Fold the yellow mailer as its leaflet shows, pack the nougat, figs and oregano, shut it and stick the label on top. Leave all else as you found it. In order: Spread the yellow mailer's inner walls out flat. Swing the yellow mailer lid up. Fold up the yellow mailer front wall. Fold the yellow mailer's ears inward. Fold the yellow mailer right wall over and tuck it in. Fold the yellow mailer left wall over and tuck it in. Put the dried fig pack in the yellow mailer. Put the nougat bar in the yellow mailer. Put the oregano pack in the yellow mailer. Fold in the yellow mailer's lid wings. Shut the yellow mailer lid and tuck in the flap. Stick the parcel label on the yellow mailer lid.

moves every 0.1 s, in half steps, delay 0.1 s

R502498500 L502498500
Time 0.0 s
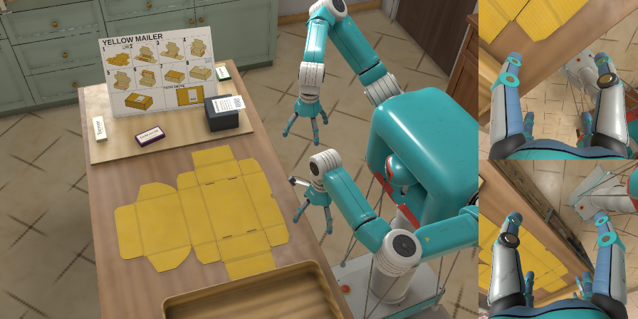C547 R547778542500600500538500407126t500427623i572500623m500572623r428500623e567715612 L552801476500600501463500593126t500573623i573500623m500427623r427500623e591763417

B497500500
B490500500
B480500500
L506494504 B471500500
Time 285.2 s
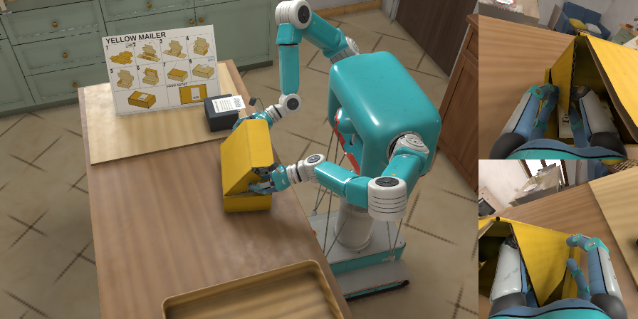C547 R494803555418539458511583555062t500460621i534500624m500535621r466500624e540723621 L504803505408539506468418548003t500510623i506500622m500493623r491500622e588750448

Rt500481498m500519499 Lt499469472i469502473m498538461r536502464
Rt500493501i499500500m500500503r501500500 Lt499469473i469502473m498538461r535502464
Rt500511504i488500499m500481504r512500498 Lt499469473i469502473m498538461r535502464
R510492503t500515504m500480503 Lt499469473i469502473m498538461r535502464
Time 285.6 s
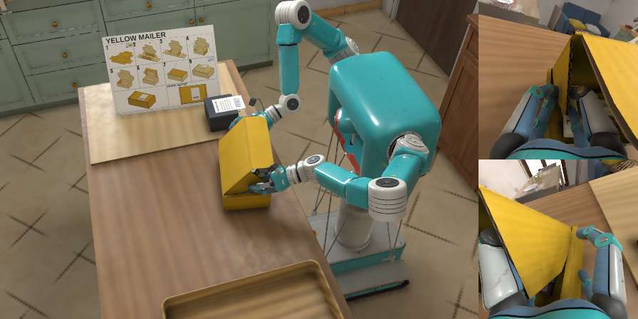C547 R494803555418539458511583554101t500442619i542500623m500556620r458500623e540723621 L504803505408539506468418547002t500509623i506500622m500493623r491500622e588750448

R537488510t500514503m500483502 Lt499469472i469502473m498538461r535502464
R559484514t500509501i495500499m500485500e524478500 Lt499469472i469502473m498538461r535502464
R562486524t500507500i495500499m500486499r505500500e526476504 Lt499469473i469502474m498538461r535502465
R549490539t500507499i495500499m500487499r505500500e515482519 Lt499469473i469502474m498538461r535502466
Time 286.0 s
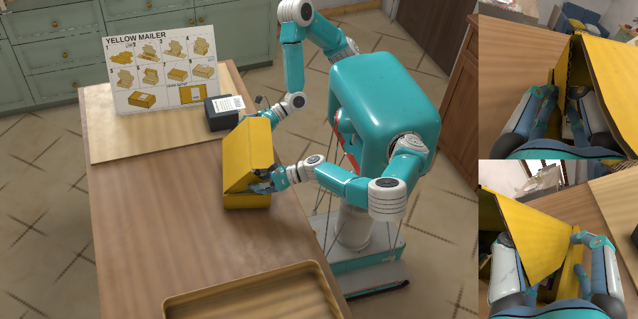C547 R501802557418539459511583555074t500457623i532500622m500544623r468500621e543721621 L504803506408539507468418547002t500509623i506500622m500493623r492500622e588750448

R524492559t500507499i494500499m500490499r507500499e489492551 Lt499469473i470502474m498539461r534502466
R505484572496502496500t500506499i494500499m500491499r506500499e474496586 Lt499469472i471502474m498539460r534502466
R497474574489504489500t500504500i498500500m500496500r502500500e472500616 Lt500470476i466500464
R492460567478508475500t500502500i502500501m500502501r497500501e481500640
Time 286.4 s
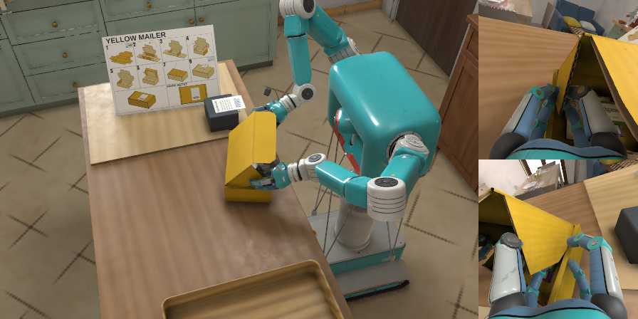C547 R506799567419542459513581557057t500461623i525500621m500530622r475500621e542717634 L505803511409539513473418551004t500510623i505500621m500493623r492500621e587749449

R502498498500500502500t500499500i517500502m500511501r483500502e500500496 L502498500500500500500
R503512488505498514500t500501499i519500502m500513501r481500502e499506456 L504496504
R507504491496496504500
hold
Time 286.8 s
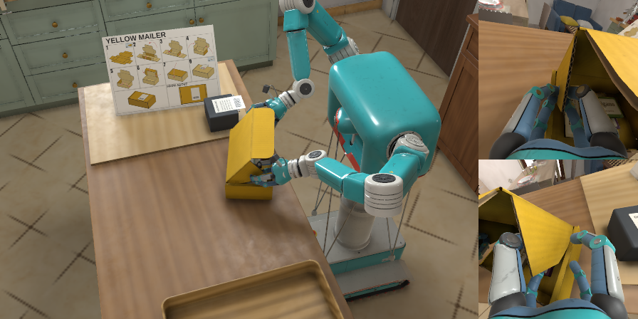C547 R506799567419544461515579559070t500457623i539500623m500540623r461500623e543717633 L505803512409539513473419552003t500510623i505500621m500493623r492500622e587749449

Rt500499500
hold
Rm500501500
R502498500 L500496496502496502500
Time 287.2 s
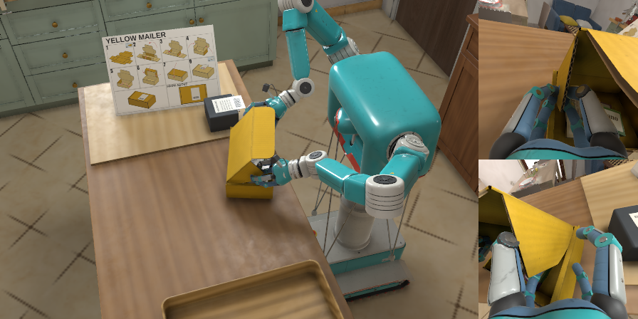C547 R506799568420544460515580558075t500455623i544500623m500543623r456500623e542717634 L506802513409539514473419552003t500510623i505500621m500493623r492500622e587749449

R504498496
R504500494 L500496496502494502500
R504500496t500501500 L500496498500494502500
R504500498 L500496500500494500500
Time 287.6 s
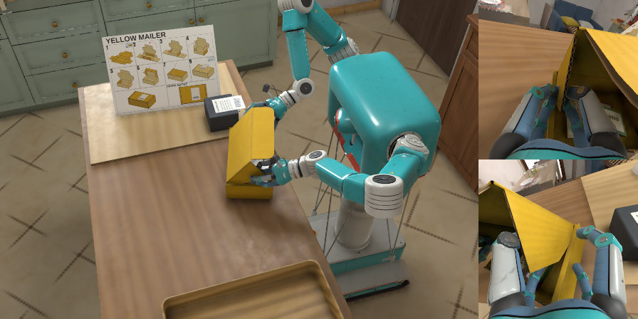C547 R507799567420544460516581557076t500455623i544500623m500544623r456500623e542718633 L505802512409539511472419552003t500510623i505500621m500493623r492500622e586749450

R506500498 L500496500500494500500
R506502498 L500496502498494502500
R506504500 L500496502498492502500
R504504502 L498496502498492500500
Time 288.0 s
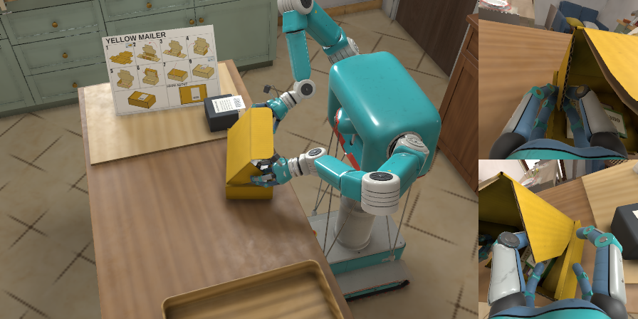C547 R508800567420544460515581557075t500456623i544500623m500544623r456500623e542718632 L505802512408539506470420552003t500509623i505500621m500493623r492500622e584748451

R504502502 L500496502498492500500
R506502502 L500498500496490502500
R508502501 L500498502496490502500
R506500504 L500498502498492500500
